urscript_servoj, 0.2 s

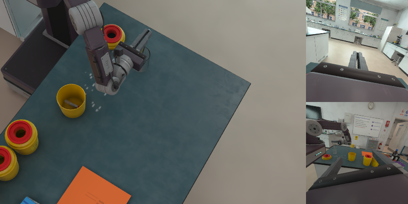R joints 22 45 108 68 95 4, 404 -63 326, 0 100 -10, 93 4 36, 110. L joints 58 75 75 -60 101 154, 31 566 199, -100 1 -8, 1 100 0, 7. Torso joints 762. Camera 863 962 1710, -37 -14 -92, -51 86 7
servoj([0.3759, 0.7779, 1.8825, 1.1890, 1.6552, 0.0742]) # right
rq_move(0) # right
servoj([1.0178, 1.3029, 1.3133, -1.0556, 1.7546, 2.6875]) # left
rq_move(239) # left
set_torso([0.762])

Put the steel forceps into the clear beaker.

servoj([1.0034, 1.4420, 1.1754, -1.0447, 1.7566, 2.6915]) # left
rq_move(255) # left
